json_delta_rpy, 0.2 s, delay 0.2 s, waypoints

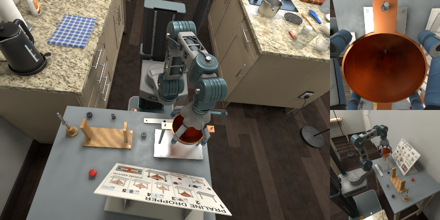R 473 117 209, 0 0 -100, 71 -71 0, 151, tips 0 -86 157, 85 0 158, 0 84 158, -85 0 158. Base. Camera 778 -68 846, -51 12 -85, 0 99 14

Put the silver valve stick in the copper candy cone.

{"arm": {"position": {"x": 0.1, "y": 0.2, "z": 16.1}, "rotation": {"roll": 0.2, "pitch": -0.1, "yaw": -0.5}, "grip": 0.91, "thumb": {"thumb_x": 0.0, "thumb_y": 5.9, "thumb_z": 0.0}, "index": {"index_x": -5.4, "index_y": 0.0, "index_z": 0.0}, "middle": {"middle_x": 0.0, "middle_y": -2.8, "middle_z": -0.1}, "ring": {"ring_x": 3.9, "ring_y": 0.0, "ring_z": -0.1}}, "base": {"forward": 0.4, "left": 0.0, "turn_left": -0.1}}
